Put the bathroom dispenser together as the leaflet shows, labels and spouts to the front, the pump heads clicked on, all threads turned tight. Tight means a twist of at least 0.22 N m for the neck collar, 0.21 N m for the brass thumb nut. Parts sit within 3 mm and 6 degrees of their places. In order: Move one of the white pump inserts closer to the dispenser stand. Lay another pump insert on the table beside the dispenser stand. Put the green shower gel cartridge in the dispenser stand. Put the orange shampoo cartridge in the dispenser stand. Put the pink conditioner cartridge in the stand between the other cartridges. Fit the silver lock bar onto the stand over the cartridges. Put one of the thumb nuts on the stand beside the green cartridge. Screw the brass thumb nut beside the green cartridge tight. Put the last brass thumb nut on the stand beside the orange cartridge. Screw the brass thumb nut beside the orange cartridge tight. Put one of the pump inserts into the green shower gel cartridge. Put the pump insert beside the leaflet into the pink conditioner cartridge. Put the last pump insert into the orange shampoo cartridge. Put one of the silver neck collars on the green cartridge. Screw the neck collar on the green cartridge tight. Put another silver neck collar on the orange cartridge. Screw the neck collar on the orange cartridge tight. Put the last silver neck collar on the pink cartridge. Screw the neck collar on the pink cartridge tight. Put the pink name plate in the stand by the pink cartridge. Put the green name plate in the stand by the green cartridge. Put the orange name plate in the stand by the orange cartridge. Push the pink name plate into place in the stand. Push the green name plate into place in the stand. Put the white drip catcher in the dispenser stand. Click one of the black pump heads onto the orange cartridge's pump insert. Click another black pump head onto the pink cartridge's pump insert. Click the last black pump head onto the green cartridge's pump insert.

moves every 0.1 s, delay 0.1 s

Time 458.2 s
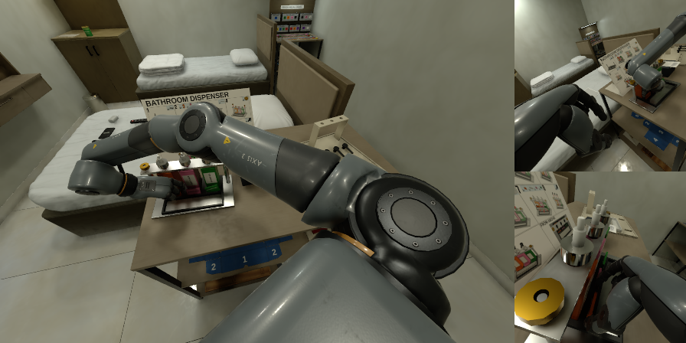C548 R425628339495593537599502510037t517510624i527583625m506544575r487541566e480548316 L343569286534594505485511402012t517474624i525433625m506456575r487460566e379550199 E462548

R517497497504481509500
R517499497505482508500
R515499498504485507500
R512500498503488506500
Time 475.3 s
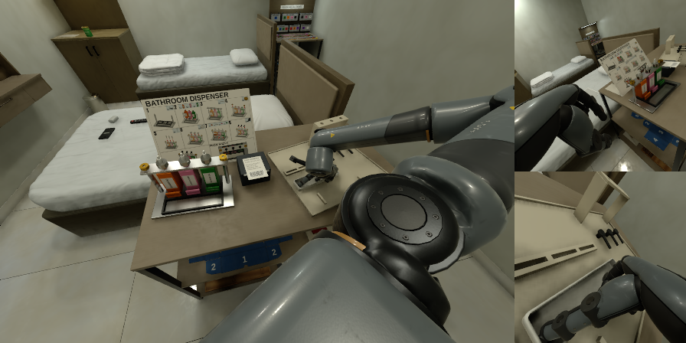C548 R563639357505600496570499571092t563478610i523530588m506642611r487538560e599533304 L343569286534594505485511402012t517474624i525433625m506456575r487460566e379550199 E462548

Rt499492496i500500498
Ri500500498
Rt500492495i500500498
Rt501492494i500500498
Rt502492493
Rt503491492i500500498
hold
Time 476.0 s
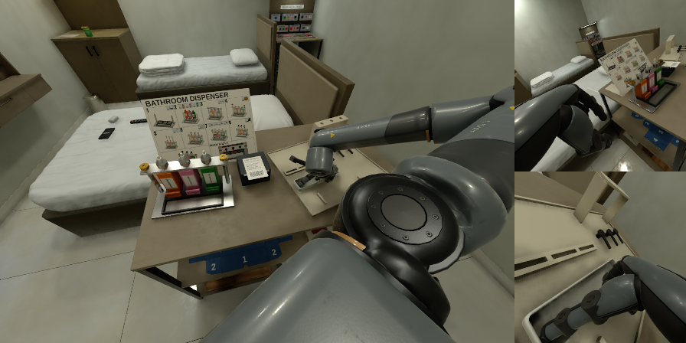C548 R563639357506600497570498571092t563478609i523530585m506642611r487538560e599533304 L343569286534594505485511402012t517474624i525433625m506456575r487460566e379550199 E462548

R499493499
R498483498
R491480494500501500500
R481482488500502500500
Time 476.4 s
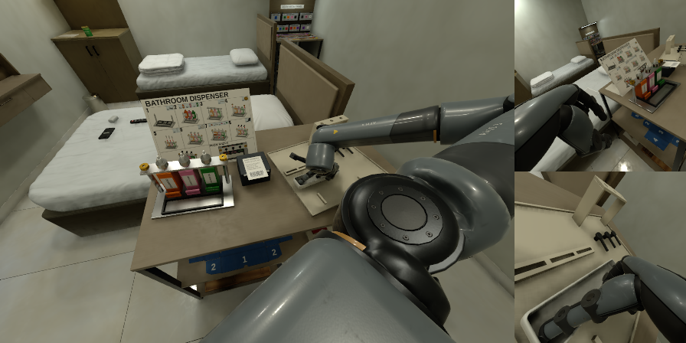C548 R562634357506600497570499571092t565477608i523530584m506641612r487538560e600533301 L342569286534594505485511402012t517474624i525433625m506456575r487460566e379550198 E462548

R467486481500502500500
R456490476500503500500
R450493473500503500500
R448493472500503500500
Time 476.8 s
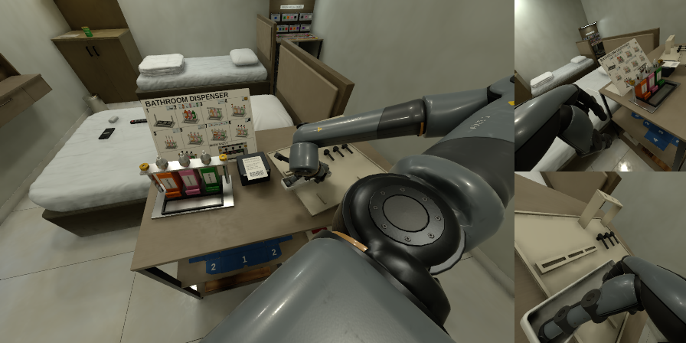C548 R546629348505600497573498568092t565477608i523530584m506641612r487538560e597532307 L342569286534594505485511402012t517474624i525433625m506456575r487460566e378550199 E462548

R447494473499503500500
R446495475499504500500e443496549
R445497478500504500500
R445498481500503500500
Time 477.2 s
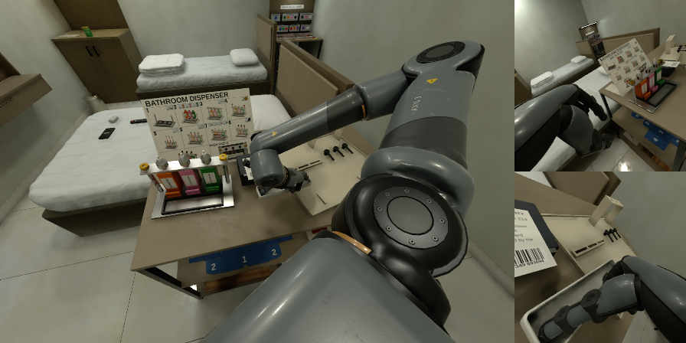C548 R523626336506600497577498564092t565477608i523530584m506641612r487538560e577531329 L342568286534594505485511402012t517474624i525433625m506456575r487460566e378549199 E462548

R444500483499503501500
R443502486499503501500
R443502489499503501500
R442502491500503501500e440509505
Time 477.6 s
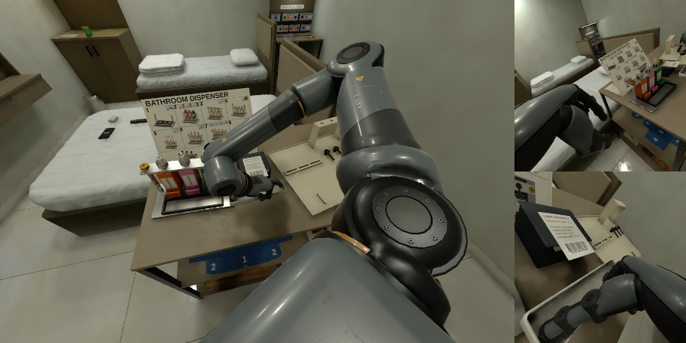C548 R498626329506600496580498560092t565477608i523530584m506641612r487538560e548534341 L342568286534594505485511402012t517474624i525433625m506456575r487460566e379549199 E462548

R441502494500503501500
R441501496500503501500
R442501499500503501500
R442501502500503501500
